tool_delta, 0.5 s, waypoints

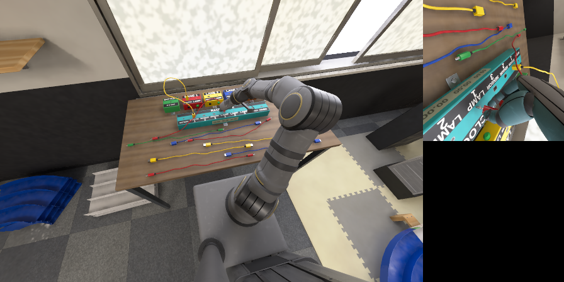R 73 555 549, 5 85 53, -96 18 -20, 0, tips 11 35 104, 13 54 106, 5 38 55. Base. Camera 627, 0 85 53, 100 0 0

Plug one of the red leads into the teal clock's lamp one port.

R501500501500500500500t501502501i500495500m500499508 B500500500
